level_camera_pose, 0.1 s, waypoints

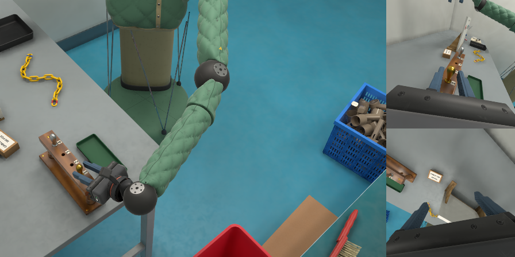R -591 844 847, 0 100 0, -100 0 -4, 110. L -205 1022 649, -82 26 52, 54 -1 84, 32. Camera 1166, 8 77 63, 99 -10 0
R352711462500600500400500496110 L449755412418526552554499584032

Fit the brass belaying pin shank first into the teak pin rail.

L456750407419526552554499584032
